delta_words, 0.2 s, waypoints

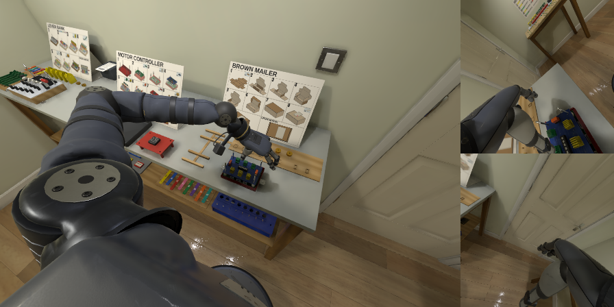R 545 291 -116, 0 100 0, 62 0 78, 96, tips 15 -12 123, 21 106 124, 4 106 125, -13 107 122, -28 104 102. L 100 502 376, 12 99 12, -93 7 36, 96, tips 15 12 123, 22 -103 125, 6 -100 126, -10 -40 66, -21 -39 59. Base. Head 38 50. Camera 622, 0 77 64, 100 0 0

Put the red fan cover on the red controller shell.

R right 0 Lt500500500i501498499m500494500r500500500l500499499 B500500500 E499500
